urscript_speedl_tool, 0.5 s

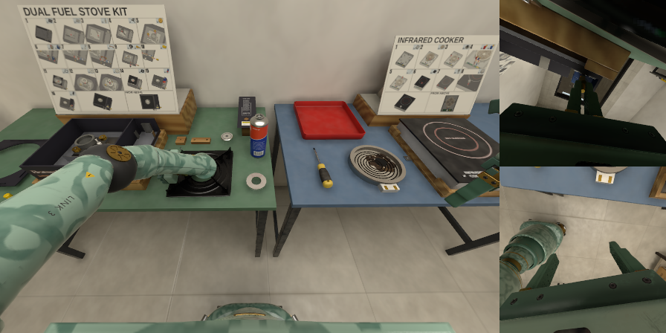R 429 289 181, 0 100 0, 94 0 34, 92. L -367 464 389, -100 3 0, 1 19 -98, 7. Base. Head 0 50. Camera 546, 0 76 64, 100 0 0

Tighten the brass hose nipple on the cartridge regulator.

speedl(in_tool([0.000, 0.000, 0.000, 0.00, 0.00, 0.00]), a=5) # right
rq_move(42) # right
speedl(in_tool([-0.001, 0.001, 0.001, 0.01, 0.00, 1.84]), a=5) # left
rq_move(254) # left
set_base([0.000, 0.000, 0.000])
set_head([0.00, 0.00])
